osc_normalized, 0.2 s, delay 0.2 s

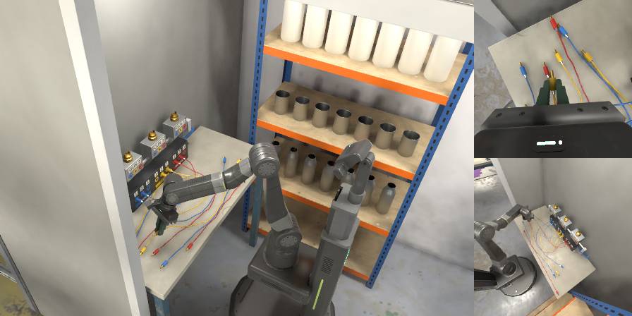R 496 306 895, 12 35 -93, 94 -34 0, 12. Base. Camera -249 1150 2256, 33 -68 -66, -88 -47 4

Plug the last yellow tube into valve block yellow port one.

[0.072, -0.194, 0.018, 0.002, -0.011, -0.218, 1.00, 0.000, 0.000, 0.000]
